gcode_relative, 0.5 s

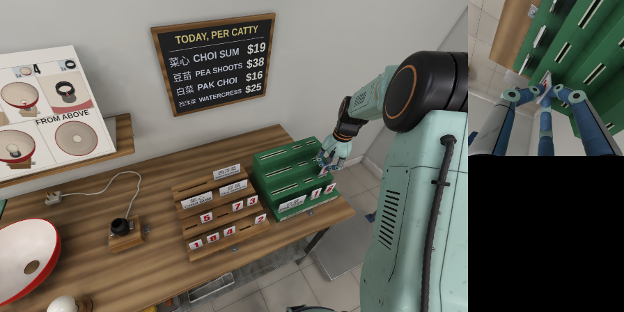R 472 -239 928, 0 0 -100, 97 23 -1, 0, tips 0 -11 146, 5 4 145, -6 4 145. Base. Head -10 48. Camera 49 196 1535, 66 -12 -74, -18 -98 0

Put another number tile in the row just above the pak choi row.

G91 G1 X1.2 Y0.9 Z-14.5 A-0.6 B1.1 C0.0 S5.6
M100 (thumb) -1.0 0.0 -0.5
M100 (index) 1.1 -0.4 0.0
M100 (middle) -1.1 -0.2 0.0
